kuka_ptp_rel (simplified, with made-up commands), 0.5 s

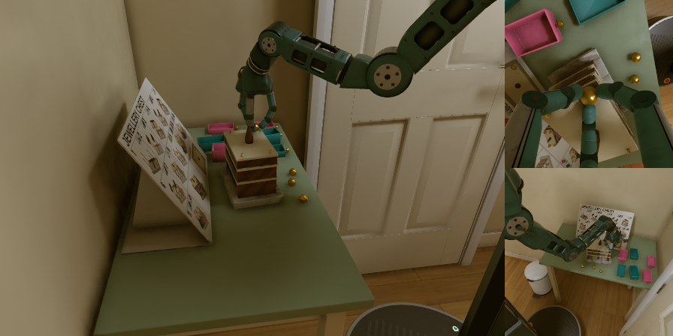R joints 3 28 81 -14 -71 -159, 593 -54 953, 0 0 -100, -91 41 0, 19, tips 0 -18 153, 16 9 152, -15 9 153. Torso joints 787. Base. Camera 254 797 1331, 33 -81 -49, -93 -37 -1

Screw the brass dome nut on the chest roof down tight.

PTP_REL {A1 -4.44, A2 9.67, A3 -17.01, A4 -24.68, A5 -22.26, A6 55.31}
GRIP(1.9)
SET_thumb({thumb_x 0.0, thumb_y 7.7, thumb_z -3.9})
SET_index({index_x -9.3, index_y -5.3, index_z -5.0})
SET_middle({middle_x 10.1, middle_y -6.7, middle_z -6.4})
